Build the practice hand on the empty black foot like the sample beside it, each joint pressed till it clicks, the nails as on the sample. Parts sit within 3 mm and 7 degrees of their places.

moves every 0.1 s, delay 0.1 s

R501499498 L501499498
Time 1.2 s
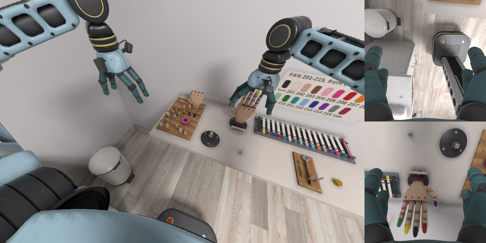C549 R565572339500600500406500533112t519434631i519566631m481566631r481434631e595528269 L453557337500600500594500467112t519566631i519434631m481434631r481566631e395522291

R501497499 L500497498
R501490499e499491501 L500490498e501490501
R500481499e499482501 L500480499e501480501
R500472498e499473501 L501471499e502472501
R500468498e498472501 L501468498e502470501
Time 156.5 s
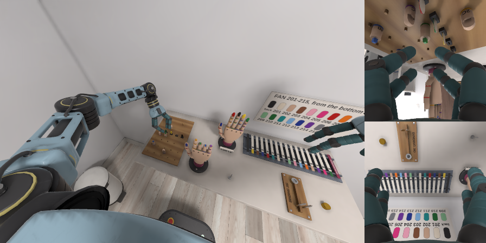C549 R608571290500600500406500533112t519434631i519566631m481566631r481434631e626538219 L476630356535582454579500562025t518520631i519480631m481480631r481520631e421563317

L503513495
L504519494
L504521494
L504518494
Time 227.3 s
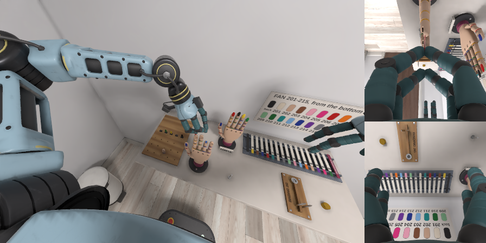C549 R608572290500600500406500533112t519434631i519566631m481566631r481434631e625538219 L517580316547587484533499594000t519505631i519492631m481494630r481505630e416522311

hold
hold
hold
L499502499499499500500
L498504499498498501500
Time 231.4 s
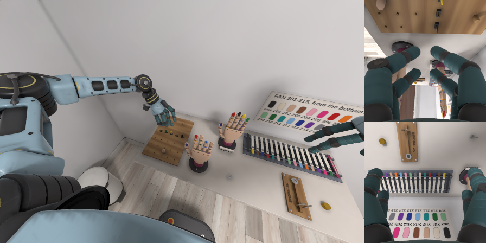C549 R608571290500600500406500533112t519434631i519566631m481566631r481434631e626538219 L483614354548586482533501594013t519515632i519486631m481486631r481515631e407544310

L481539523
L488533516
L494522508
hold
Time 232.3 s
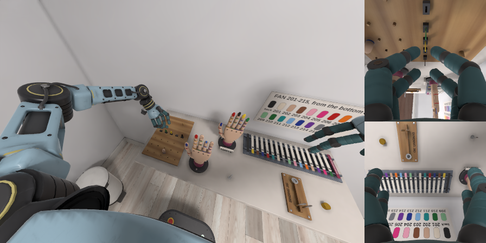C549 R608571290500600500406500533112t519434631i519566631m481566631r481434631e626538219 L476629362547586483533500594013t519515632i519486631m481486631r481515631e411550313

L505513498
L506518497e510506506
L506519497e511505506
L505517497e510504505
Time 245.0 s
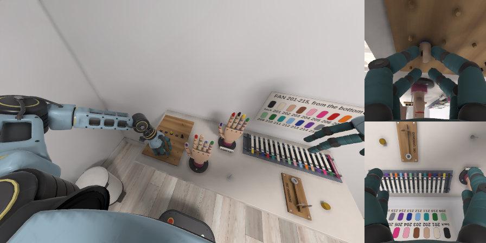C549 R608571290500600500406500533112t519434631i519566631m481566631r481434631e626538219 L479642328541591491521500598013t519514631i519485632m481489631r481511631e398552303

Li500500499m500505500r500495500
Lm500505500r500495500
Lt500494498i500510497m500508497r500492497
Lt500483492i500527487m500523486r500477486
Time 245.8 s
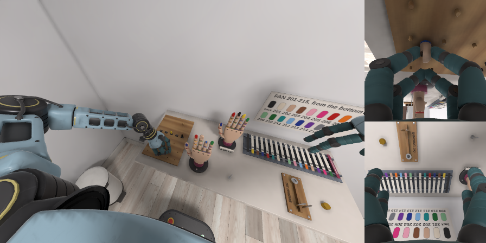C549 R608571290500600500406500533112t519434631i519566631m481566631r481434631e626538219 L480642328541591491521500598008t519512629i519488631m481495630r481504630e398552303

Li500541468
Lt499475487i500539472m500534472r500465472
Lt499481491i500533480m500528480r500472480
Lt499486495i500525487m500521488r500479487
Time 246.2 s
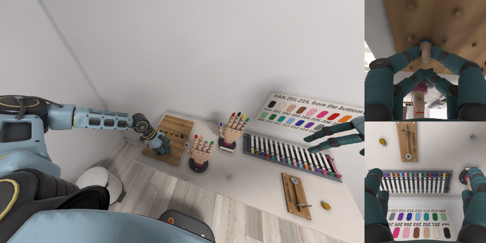C549 R608571290500600500406500533112t519434631i519566631m481566631r481434631e626538219 L480642328541591491521500598009t518512630i519488631m481495630r481505630e398552303

L499496499t500485493i500527485m500522485r500477485
L499490499t500484493i500528484m500524485
L503476498500501500500t500483492m500524484r500476484
L508460497500502500500
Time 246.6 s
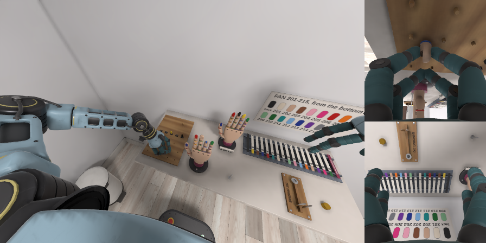C549 R608571290500600500406500533112t519434631i519566631m481566631r481434631e626538219 L480639328541591491521500598009t518513630i519488631m481495630r481505630e397551302

L514448495500503500500
L519441493499503500500t500479490i500533479m500529479r500471479e501483500
L523439491499504500500t500476487i500538473m500533474r500467474e504481504
L526438490499505500500t500473484i500542467m500537468r500463468e511479509
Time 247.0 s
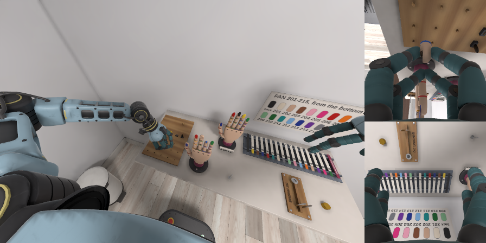C549 R608571290500600500406500533112t519434631i519566631m481566631r481434631e626538219 L485620327541591490524500597009t519512630i519488631m481495630r481505630e397546302

L528439489499505500500t500470481i500545462m500540463r500460462
L530440489499506500500t500467478i500547455m500542457r500458456
L531441488498506500500t500467477i500548452m500543454r500457453
L533442488498506500500
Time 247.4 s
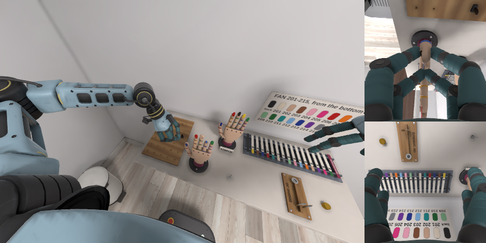C549 R608571290500600500406500533112t519434631i519566631m481566631r481434631e626538219 L495600323539591487530501595007t519512629i519488631m481495630r481504630e401539306

L534443487498506500500
L536444487499506500500
L538446486499506499500
L541448485499505499500e539473514
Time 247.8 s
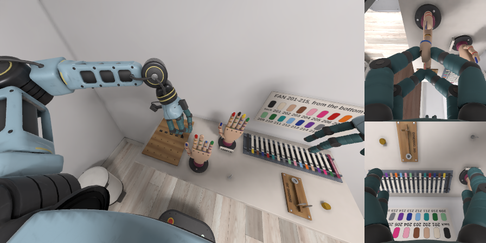C549 R608571290500600500406500533112t519434631i519566631m481566631r481434631e625538219 L507581319538591483536502593007t519511629i519488631m481495630r481504630e411531311

L545459484498505499500e544474513
L550476483498505500500
L546501484499505499500
L534527488499504499500
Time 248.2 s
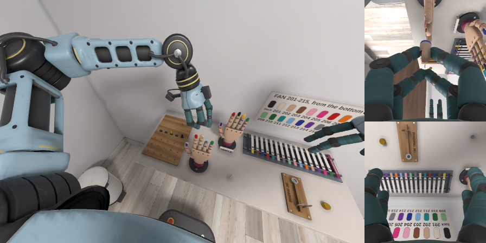C549 R608571290500600500406500533112t519434631i519566631m481566631r481434631e625538219 L524573314536591479542504591007t519511629i519488631m481495630r481504630e426524315

L519542492
L507545496500502499500
L501535498500501499500i500548451
L499521499
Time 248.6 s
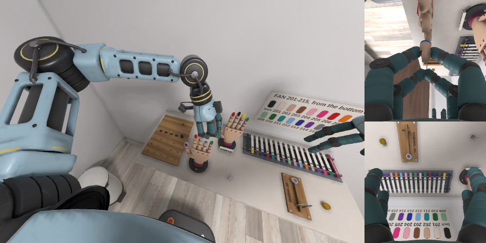C549 R608571290500600500406500533112t519434631i519566631m481566631r481434631e625538219 L528586312536590477544505589007t519511629i519488631m481495630r481504630e431528318

hold
Lt500472483i500545459m500540462r500460462
Lt500476488i499541468m500535471r500465471
Lt500482492i499535476m500529479r500471479
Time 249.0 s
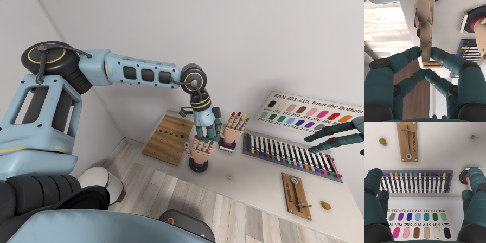C549 R608571290500600500406500533112t519434631i519566631m481566631r481434631e625538219 L528587312537590477544505590008t519512629i519488631m481495630r481504630e431529319

Lt500486495i499530482m500524485r500476485
Lt500485494i499529482
hold
L498499499
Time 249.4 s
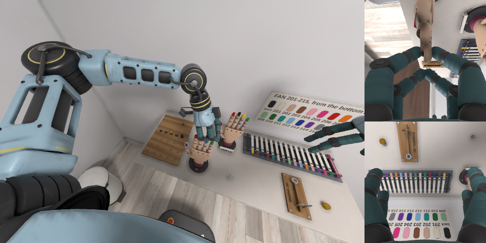C549 R608571290500600500406500533112t519434631i519566631m481566631r481434631e625538219 L528587312537590477544505590009t519514631i519489630m481495630r481505630e431529319

hold
Lt500483492i499528483r500476484
hold
hold
L498502498504498500500
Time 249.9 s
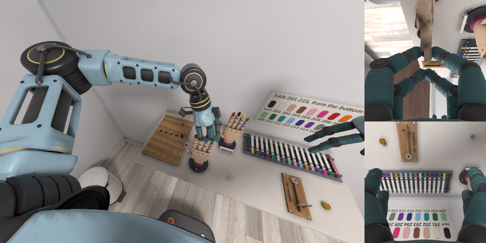C549 R608571290500600500406500533112t519434631i519566631m481566631r481434631e625538219 L527587312537590477544505590009t519513631i519489630m481495630r481505630e431529319

L498504497508497499500
L498505497
L498505498505499499500
L499506499
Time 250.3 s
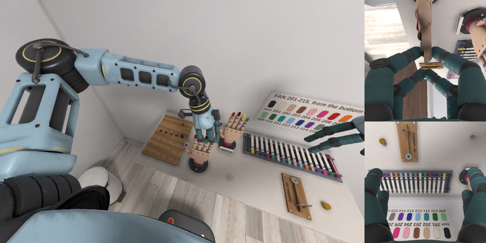C549 R608571290500600500406500533112t519434631i519566631m481566631r481434631e625538219 L527589312538591484542498591009t519513631i519489630m481495630r481505630e430528318

L499508500
L499508499
L499509499
L499511499t500479490i499533478m500529479r500471479
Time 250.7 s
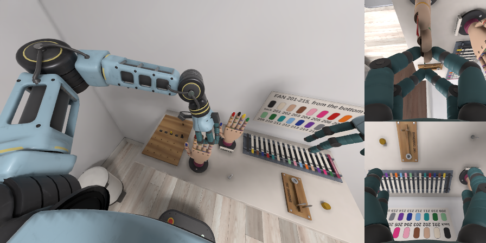C549 R608571290500600500406500533112t519434631i519566631m481566631r481434631e625538219 L527591312538591486542497591008t519513630i519489630m481495630r481505630e431528318

L499513499t500476488i499537473m500533474r500467474
Lt500472484i499541467m500537468r500463468
L500509500t500469481i499543461m500540462r500460462
L499507500t500466476i500545458m500542456r500458456
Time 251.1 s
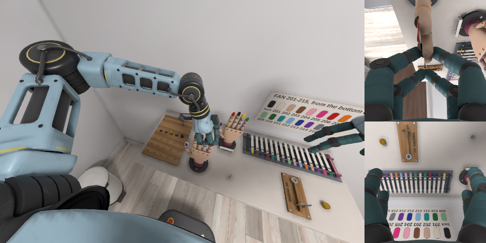C549 R608571291500600500406500533112t519434631i519566631m481566631r481434631e625538220 L527592312538592486542497591007t518513630i519489630m481495630r481504630e431529319

Lt500465475i500546455m500543454r500457453
L499507500499500500500
hold
L499505500
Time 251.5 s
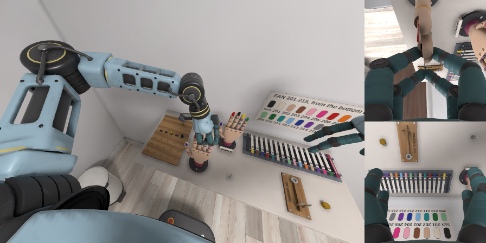C549 R608571291500600500406500533112t519434631i519566631m481566631r481434631e625538220 L527593313537592486542497591007t518512629i519489630m481495630r481504630e431529319

L498502500
L498500500499500499500
L498498500
L498497500t500481490i500529482m500527481r500473481
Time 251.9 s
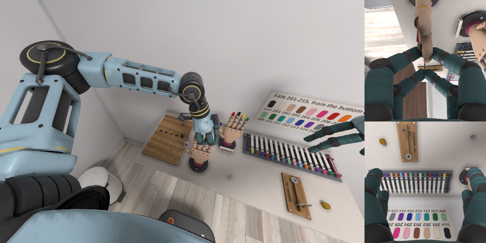C549 R608571291500600500406500533112t519434631i519566631m481566631r481434631e625538219 L527592312537591485542498591007t518512629i519489630m481495630r481504630e431529319

Lt499500500i500500499m500501500r500500501
Lt500502500i500498500m500498500r500502500
L499498499t500504500i500497500m500496500r500504500
Lt501506500i500496500m500490500r500510499
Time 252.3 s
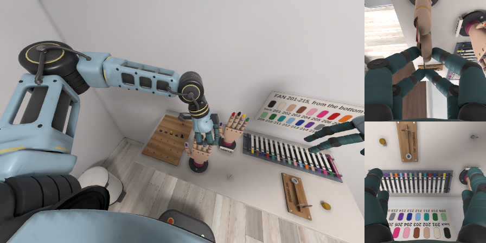C549 R608571290500600500406500533112t519434631i519566631m481566631r481434631e625538219 L527592312538591485542498591015t518516630i519485630m481492630r481508630e430529318

Lt501507501i500494500m500490500r500511500
Lt500503501i500496500m500491500
Lt500499501m500495501
L499493499i500500501
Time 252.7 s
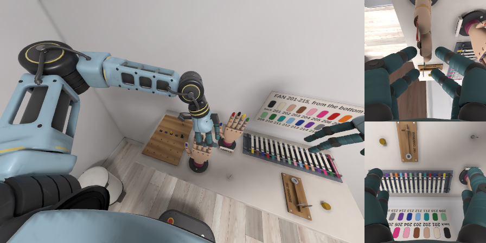C549 R608571290500600500406500533112t519434631i519566631m481566631r481434631e625538219 L527592312538591485542498591023t518520631i519481630m481482631r481518631e431529318

L499481499t500499500r500502500e498491497
L494468505500499499500m500499500e492488494
L485458513
L474465525499499498500t500497499i500506498m500506498r500495499
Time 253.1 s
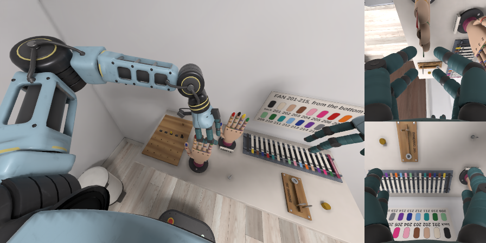C549 R608571290500600500406500533112t519434631i519566631m481566631r481434631e625538219 L525581315539591485541497591022t518519631i519481631m481481631r481519631e428526317

L464486537498499498500t500484494i500525489m500525489r500476490
L458511543498498498500t500496500i500504500m500504500r500496500
L457530545498498498500t500492497i500514494m500513495r500487495
L458540543499498498500t500483491i500525484m500526484r500474484
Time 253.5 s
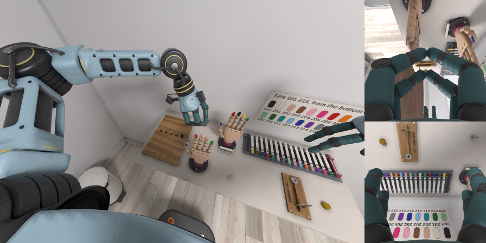C549 R608571290500600500406500533112t519434631i519566631m481566631r481434631e625538219 L514583327541590484540498592001t518511629i519493628m481493628r481508628e417531314

L460546541499497498500t500504502i500492503m500493503r500506503
L462548539499497498500
L463550538499497499500t500507504i500488505m500490504r500509504e487521496
L464552537499497499500t500504502m500494502r500506502e492521498
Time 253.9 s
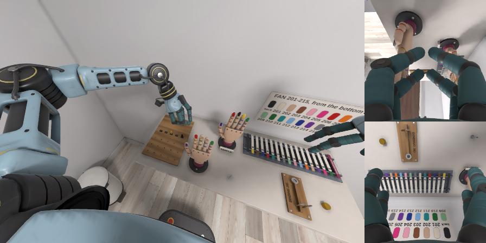C549 R608571290500600500406500533112t519434631i519566631m481566631r481434631e626538219 L500600342544588483537499593011t518514631i519487631m481487631r481513631e411540313

L465553536499498499500i500497501e497519500
L467554534500498498500t500499500i500499500m500499500r500501500
L469553532500498498500t500499500
L473549528
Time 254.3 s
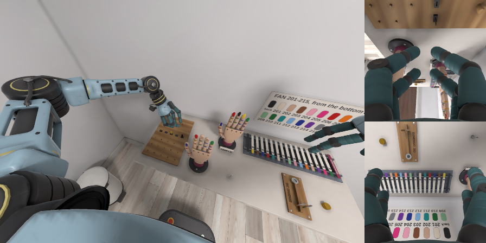C549 R608571290500600500406500533112t519434631i519566631m481566631r481434631e626538219 L489618354547587483535500594013t518514631i519485631m481485631r481515631e410547313

L479543523500498499500
L486532515
hold
hold
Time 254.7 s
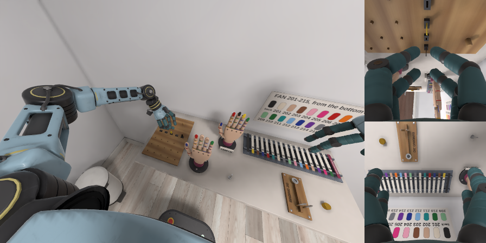C549 R608571290500600500406500533112t519434631i519566631m481566631r481434631e626538219 L485628359548586483534500594013t518514631i519485631m481485631r481515631e412552314

L500501500
hold
hold
L502506498
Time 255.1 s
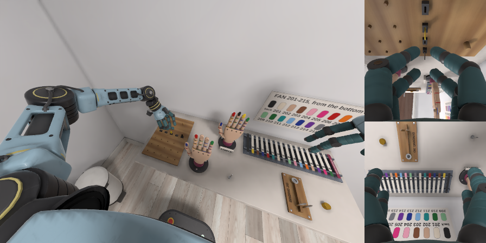C549 R608571290500600500406500533112t519434631i519566631m481566631r481434631e626538219 L485629359547586483533500594013t518514631i519485631m481485631r481515631e412553314

L504513497
L506518496500500501500
L506520497
L505517497
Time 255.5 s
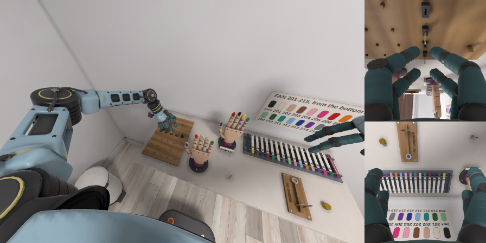C549 R608571290500600500406500533112t519434631i519566631m481566631r481434631e626538219 L486634358547587483533500594013t518514631i519485631m481485631r481515631e414555315

L504513498
L502508498
hold
hold
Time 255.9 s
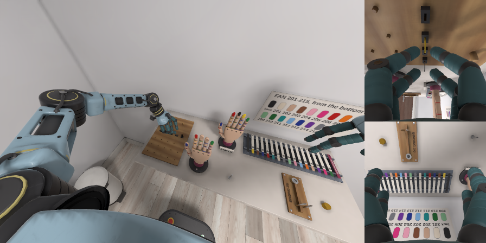C549 R608571290500600500406500533112t519434631i519566631m481566631r481434631e625538219 L487637358547587483533500594013t518514631i519485631m481485631r481515631e416556315

Lt500494500i500505500m500505500r500495500
hold
Lt500494500i500505500m500505500r500495500
Lt500494500i500505500m500505500r500495500
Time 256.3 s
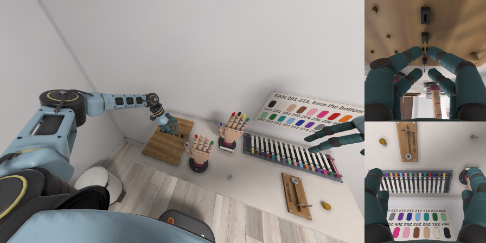C549 R608571290500600500406500533112t519434631i519566631m481566631r481434631e625538219 L487637358547587483533500594002t518508631i519490631m481490631r481510631e416556315

Li500505500m500505500r500495500
Lt500499499i500502500m500505500r500495500
Lt500496498i500504498m500503498r500497498
Lt500492496i500510495m500508495r500492495
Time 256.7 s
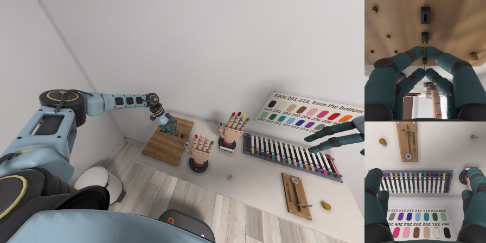C549 R608571290500600500406500533112t519434631i519566631m481566631r481434631e626538219 L487637358547587483533500594000t518507631i519491632m481493631r481507631e416556315

Lt500488495i500516492m500514492r500486492
Lt500489495i500516492r500486493
Li500516492
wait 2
L500499499
hold
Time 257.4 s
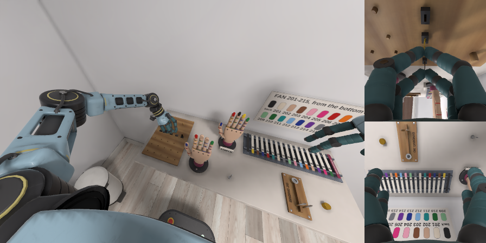C549 R608571290500600500406500533112t519434631i519566631m481566631r481434631e626538219 L487637358547587483533500594000t518505631i519492631m481494630r481506630e416556315

hold
L500491498
L501480497
L506463491
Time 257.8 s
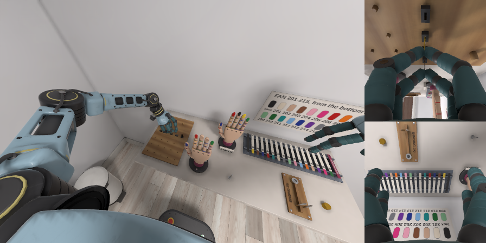C549 R608571290500600500406500533112t519434631i519566631m481566631r481434631e625538219 L487635358547587483533500594000t518505631i519492631m481494630r481506630e415555315

L512450484
Re500500502 L520442476e490473495
L524440470
L528441466
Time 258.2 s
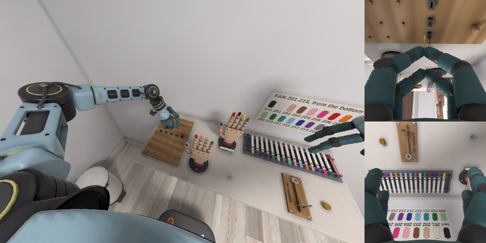C549 R608571290500600500406500533112t519434631i519566631m481566631r481434631e626538219 L493618352547587484533500594000t518505631i519492631m481494630r481506630e411547313

L530443464
L531445462500501499500
L532447460
L533449459
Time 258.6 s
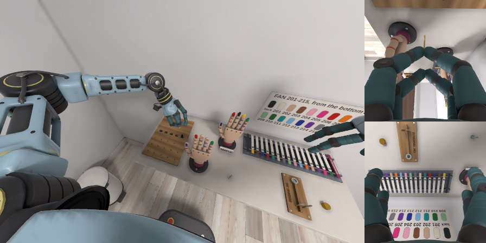C549 R608571290500600500406500533112t519434631i519566631m481566631r481434631e626538219 L505597338547587484533499594000t518505631i519492631m481494630r481506630e410540312

L535451457e515475504
L536453456
L537455455
L537461454
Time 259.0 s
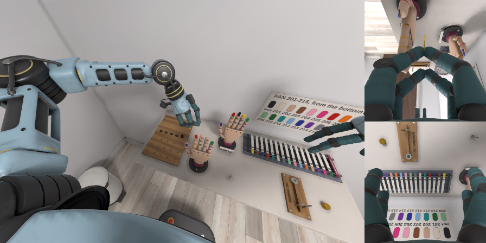C549 R608572290500600500406500533112t519434631i519566631m481566631r481434631e625538219 L517582324547587484533499594000t518505631i519492631m481494630r481506630e416532314

L537469455
L530487463
L521504473
L510511485
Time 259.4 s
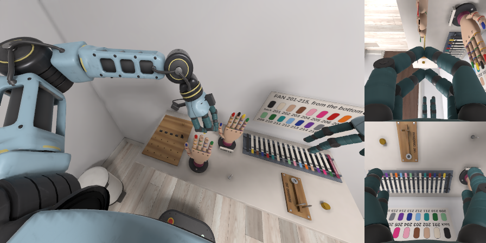C549 R608572290500600500406500533112t519434631i519566631m481566631r481434631e625538219 L526577313547587484534499594000t518505631i519492631m481494630r481506630e424526316

Li500517491
hold
hold
hold
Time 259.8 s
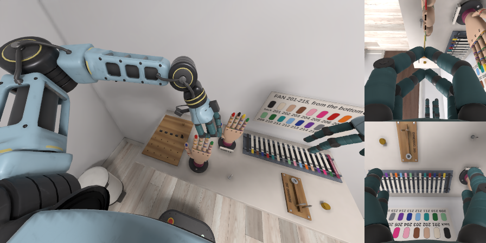C549 R608572290500600500406500533112t519434631i519566631m481566631r481434631e625538219 L527580312547587484534499594000t518505631i519492631m481494630r481506630e425527316

hold
L499501499
L498504500
L498507500
L498509500500501500500
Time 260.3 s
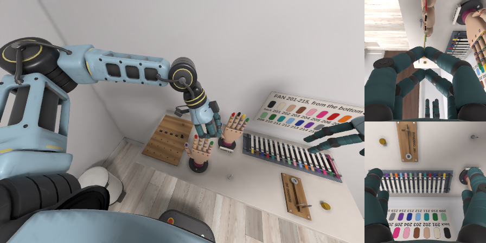C549 R608572290500600500406500533112t519434631i519566631m481566631r481434631e625538219 L527581312547587484534499594000t518505631i519492631m481494630r481506630e425527316

L499508500
L499508500
L499507500
L499506500
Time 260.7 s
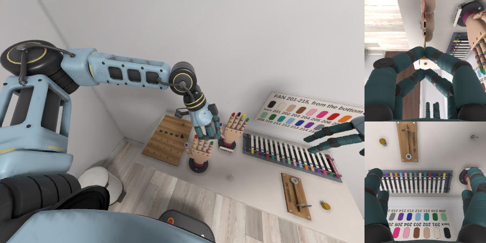C549 R608572290500600500406500533112t519434631i519566631m481566631r481434631e625538219 L527584312547587483535500594000t518505631i519492631m481494630r481506630e425528317

hold
hold
L499500499
L499500499
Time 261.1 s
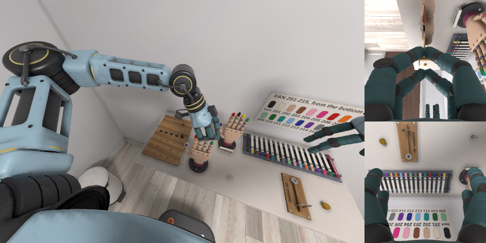C549 R608572290500600500406500533112t519434631i519566631m481566631r481434631e625538219 L527585312547587483535500594000t518505631i519492631m481494630r481506630e425529317

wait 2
L499501499
L499502498t500493497i500513494m500510495r500490495
Lt500498499i500504498m500503498r500497498
Lt500501500i500499500m500499500r500501500
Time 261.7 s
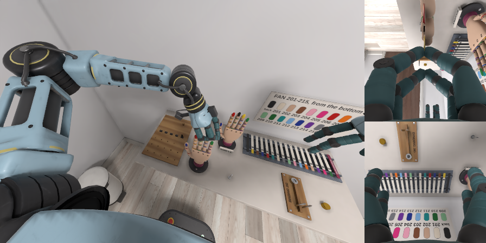C549 R608572290500600500406500533112t519434631i519566631m481566631r481434631e625538219 L527585312547587483534499594000t518505631i519492631m481494630r481506630e425529317

Lt500503500i500497500m500497500r500503500
Lt500505500i500495500m500495500r500505500
Lt500508500i500493500m500495501r500505501
Li500496500m500495501r500505501
